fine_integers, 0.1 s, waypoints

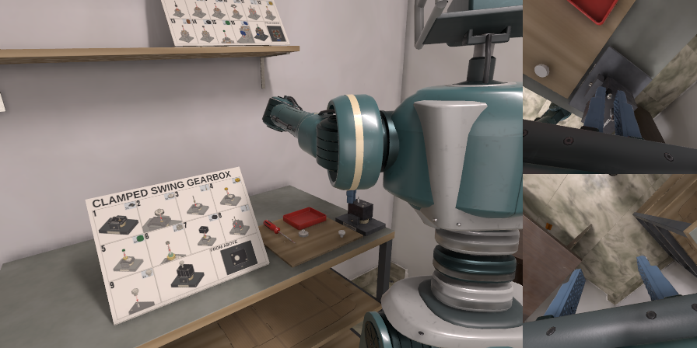R 391 -230 178, -1 0 -100, -2 100 0, 70. L 485 104 97, 1 0 -100, 84 -54 1, 13. Base. Camera -549 346 530, 95 6 -30, 5 -100 -6
39149,-22988,17839,255,-31356,-47,7000,48474,10405,9713,27505,15117,117,1335,0,0,0

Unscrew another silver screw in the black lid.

39155,-22990,17831,251,-31357,-48,7000,48481,10495,9709,31376,1168,141,1342,-18,11,1
